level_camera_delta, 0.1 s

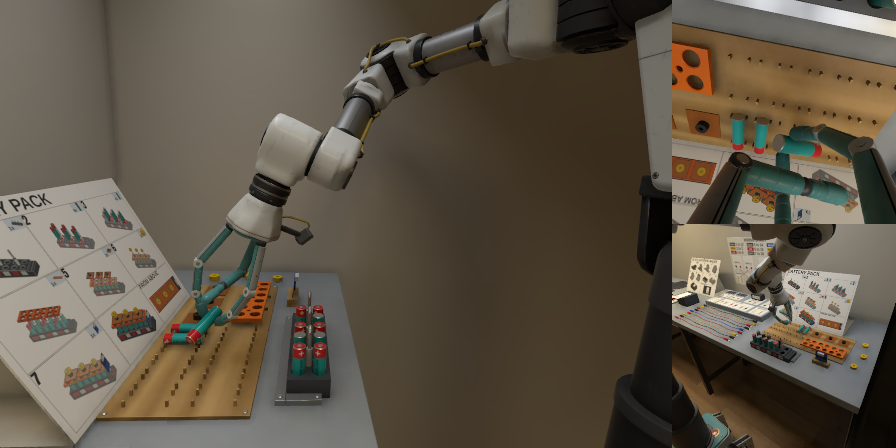R -181 270 550, -39 92 -3, -24 -13 -96, 43, tips 0 53 154, 13 6 203, -14 7 202. Base. Camera 351, 1 21 98, 100 -5 0

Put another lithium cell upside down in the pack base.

R520491505527432497485t500500500i493499498m506499498 B500500500
